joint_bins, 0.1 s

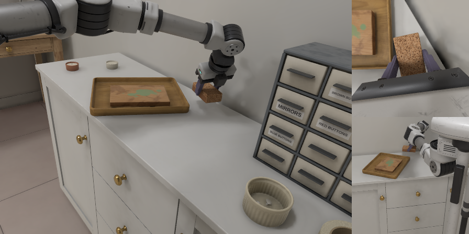R joints 34 96 110 51 102 81 72, 707 -560 73, 49 8 -87, 32 -94 9, 58. Torso joints 619. Camera -108 -373 427, 86 -10 -49, -6 -99 9

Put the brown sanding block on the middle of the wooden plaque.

113 132 128 149 129 125 125 112 128
